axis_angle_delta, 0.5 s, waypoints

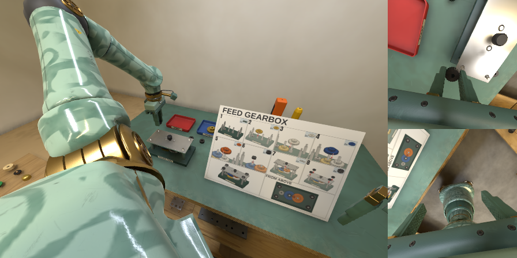R 410 -27 249, 0 0 -100, 0 -100 0, 110. L 243 645 124, 0 0 -100, -65 -76 0, 25. Base. Head 62 39. Camera 132 76 523, 37 69 -63, 88 -47 0

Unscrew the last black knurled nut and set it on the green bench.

right position: 0.1 0.0 0.0
left position: 2.4 3.3 -4.7; rotation: 0.00 0.00 -1.00 65.6; gripper: 0.0
base: 0.0 0.0 0.0
